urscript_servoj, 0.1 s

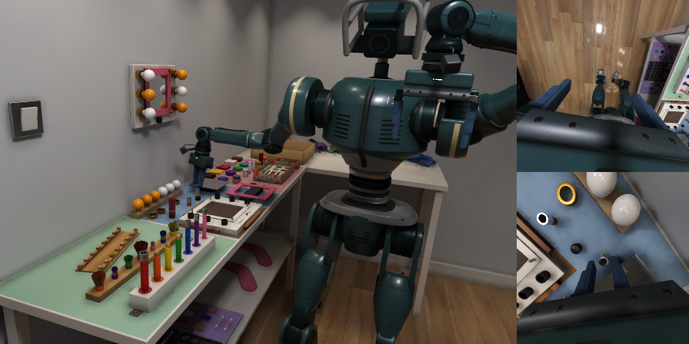R joints -50 31 84 67 61 -87 -63, -82 -713 55, 16 -5 -99, -32 -95 -1, 27. L joints 133 43 -102 107 -56 98 -117, 379 173 438, 0 0 -100, 0 -100 0, 110. Torso joints 458. Base. Camera 1166 226 556, -85 -45 -27, -48 88 5
servoj([-0.8779, 0.5348, 1.4734, 1.1680, 1.0731, -1.5133, -1.0915]) # right
rq_move(192) # right
servoj([2.3189, 0.7554, -1.7889, 1.8631, -0.9701, 1.7123, -2.0493]) # left
rq_move(0) # left
set_torso([0.458])
set_base([0.000, 0.000, 0.0000])

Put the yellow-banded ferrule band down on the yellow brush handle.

servoj([-0.8574, 0.5376, 1.4516, 1.1318, 1.0638, -1.4832, -1.1108]) # right
set_base([0.000, 0.000, -0.0002])
